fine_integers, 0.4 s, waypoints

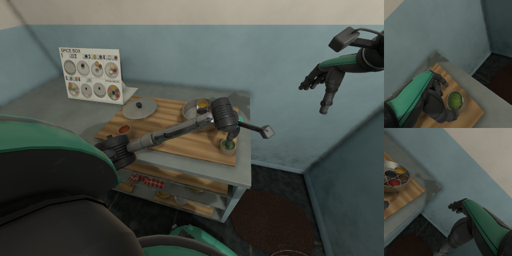R 581 -80 255, 0 0 -100, 91 42 0, 96, tips 15 -12 123, 21 106 124, 4 106 125, -13 107 122, -28 104 102. L 460 95 91, 0 0 -100, -100 1 0, 40, tips 15 -9 124, 15 -84 125, 6 -43 75, -10 -40 66, -21 -39 60. Base. Camera 113 42 505, 57 37 -73, 50 -86 -5
58078,-7979,25541,-16940,-26401,10,9600,1495,-1203,12306,2110,10565,12424,396,10633,12532,-1253,10669,12163,-2814,10436,10223,46019,9550,9146,22085,-22339,-45,4043,1495,-853,12426,1537,-8448,12512,621,-4343,7457,-1008,-3982,6578,-2131,-3903,5983,0,0,0

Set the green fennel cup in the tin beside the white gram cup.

58137,-8032,25536,-16942,-26399,7,9600,1492,-1200,12307,2112,10562,12425,393,10631,12533,-1256,10666,12164,-2816,10434,10224,45991,9996,8146,22026,-22434,-85,4534,1495,-553,12426,1537,-8849,12512,624,-4346,7379,-1012,-3988,6595,-2167,-3964,5919,-6,-14,-1
